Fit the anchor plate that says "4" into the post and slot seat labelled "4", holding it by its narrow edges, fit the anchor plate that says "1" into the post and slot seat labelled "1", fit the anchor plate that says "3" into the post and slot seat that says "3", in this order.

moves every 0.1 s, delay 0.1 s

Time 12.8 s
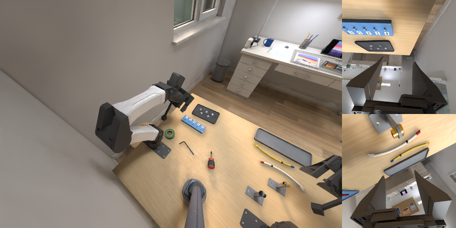C551 R636632278521579557429472565075 L512634373547574548434494575075

hold
L503500501
L508501502
L518502503499500501500
L528503505499499501500
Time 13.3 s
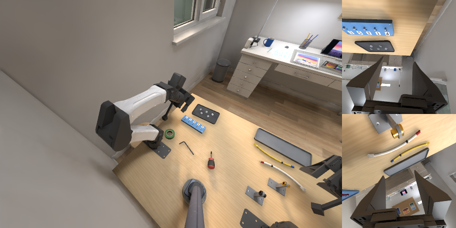C551 R636632278521579557429472565075 L515635374547575547434494575075

L538505507497499502500
L545509509496498503500
L551512510494498504500
L552514508492498505500
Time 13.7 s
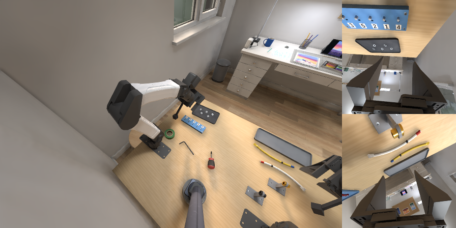C551 R636632278521579557429472565075 L531639377542580543433496574075

L550514507491498506500
L547515506491498507500
L541515505492498507500
L533513504493498506500
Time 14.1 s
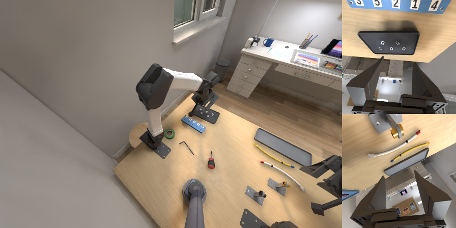C551 R636632278521579557429472565075 L552644380534588533431499572075

L524510504495498504500
L517508504497499503500
L511506503498500502500
L508504502
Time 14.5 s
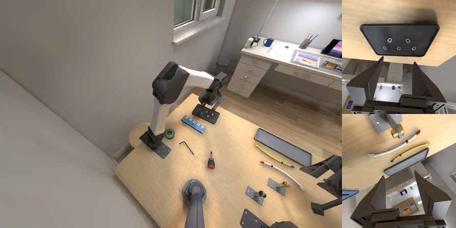C551 R636632278521579557429472565075 L558647381531590530430500572075

L505502501
L503501500
hold
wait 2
L504502498499498501460
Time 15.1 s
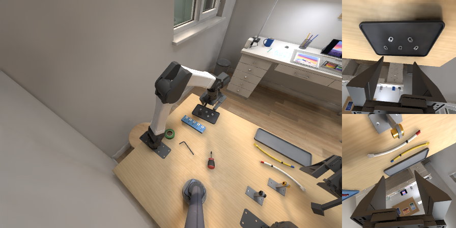C551 R636632278521579557429472565075 L559647382531590530430500572075

L507502497499495501460
L508503497500492500460
L507503497501490500473
L507504498501488500500
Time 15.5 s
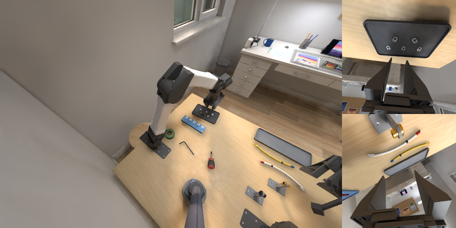C551 R636632278521579557429472565075 L561648381528590533424500565018

L507504499500487500500
L506503499500487500500
L506502499500487501500
L506503498501487501500
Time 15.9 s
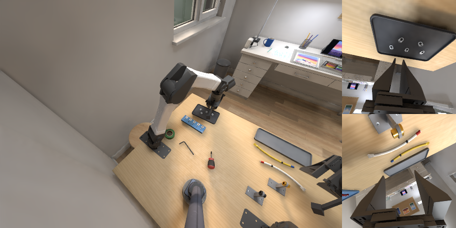C551 R636632278521579557429472565075 L564649380522590537414500550018

L505504498501487500500
L504505498500487500500
L504505498500487500500
L505505497501488501500
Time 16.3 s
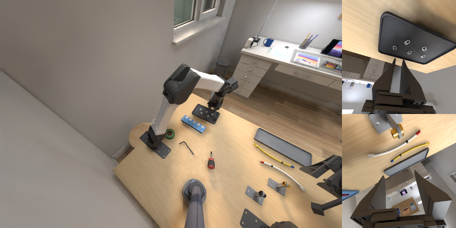C551 R636632278521579557429472565075 L565651380515590541406500534018

L504506497501489501500
L504509497500491500500
L504511497500494500500
L503510496
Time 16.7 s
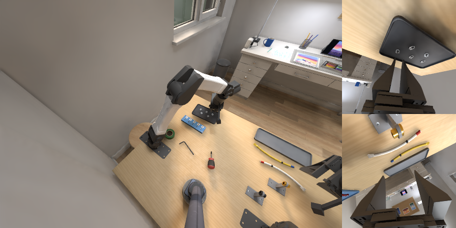C551 R636632278521579557429472565075 L567654378510590543403500522018

L503509497
L501507498
L500506499
L500506499500500501500
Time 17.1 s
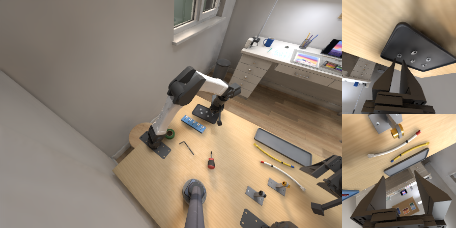C551 R636632278521579557429472565075 L568655378510590543402500522018

L500505499
hold
hold
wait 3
L501505499
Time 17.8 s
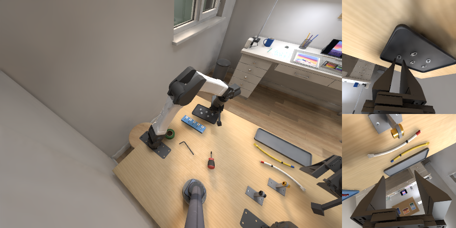C551 R636632278521579557429472565075 L568656378509590543402500522018

L501507499
L501508499
L500507499
L500506499
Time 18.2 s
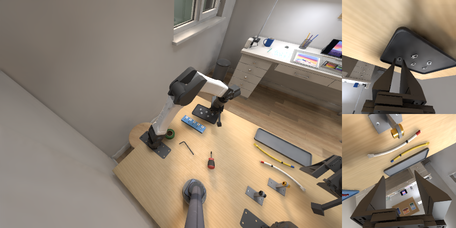C551 R636632278521579557429472565075 L568658377510590543403500522018

hold
L500505499
L500506499
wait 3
L500506499500500501497
hold
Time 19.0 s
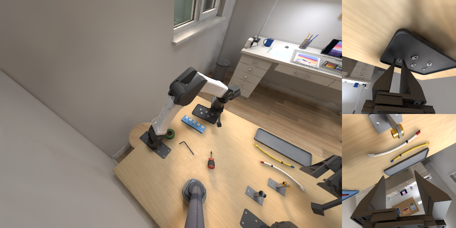C551 R636632278521579557429472565075 L568658377509590543403500522015

L500506499500500500497
hold
L500506498500500501497
hold
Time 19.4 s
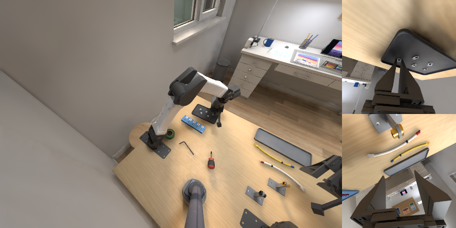C551 R636632278521579557429472565075 L568658377510590543403500522010

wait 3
L499506499499500501496
hold
hold
L500501497
L497495497499501501500
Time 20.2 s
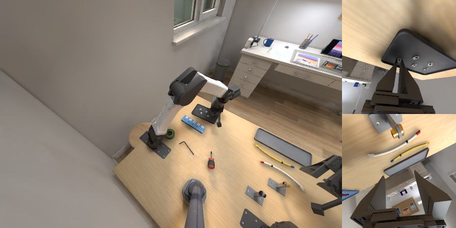C551 R636632278521579557429472565075 L568658377510590543402500522009

L487490495498504501500
L477485491496508501500
L464484487495511501500
L456486485494513501500
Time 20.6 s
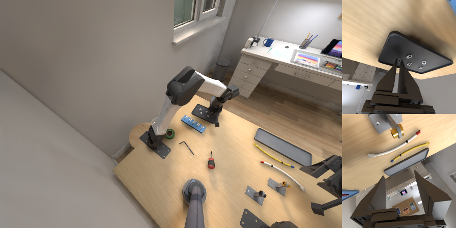C551 R636632278521579557429472565075 L562655375511592539404499529009

L449490482493515501500
L447493481492516502500
L446495481492516503500
L449496482493515503500
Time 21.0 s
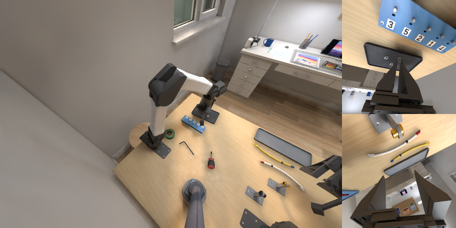C551 R636632278521579557429472565075 L542651368515595527412500548009

L453497486494514503500
L459499491494512503500
L471503496496508502500
L480507497497505501500
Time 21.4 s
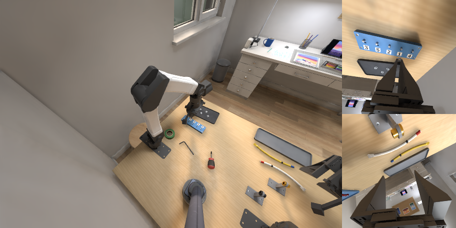C551 R636632278521579557429472565075 L525650364516597517422501563009

L489507499498502501500
L496506502499500500500
L499505503500499499500
L499505501500499500500
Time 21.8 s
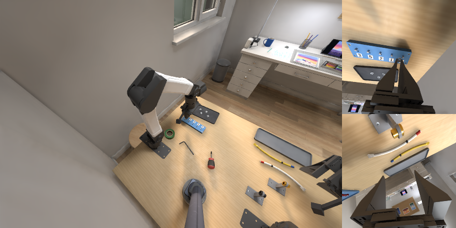C551 R636632278521579557429472565075 L521652364515598515423502564009

hold
L499502500
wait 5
L499503501500499500500
L498503502500498500500
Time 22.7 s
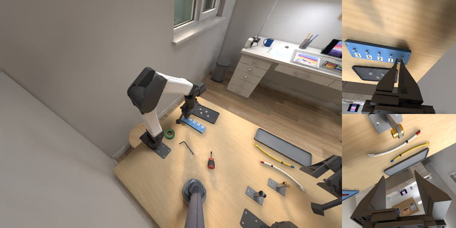C551 R636632278521579557429472565075 L521653364515598515423502564009

L498503502
L499502502
hold
hold
